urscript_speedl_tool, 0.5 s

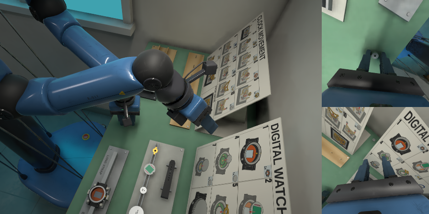R 137 442 275, 61 79 0, 50 -39 -77, 38. L -87 642 398, 0 100 0, -100 0 -1, 29. Base. Camera 1520, 4 81 59, 100 -5 0

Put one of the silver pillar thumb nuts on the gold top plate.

speedl(in_tool([0.000, 0.000, 0.000, 0.00, 0.00, 0.00]), a=5) # right
rq_move(151) # right
speedl(in_tool([0.000, 0.000, 0.004, 0.01, -0.01, 0.00]), a=5) # left
rq_move(254) # left
set_base([0.000, 0.000, 0.000])
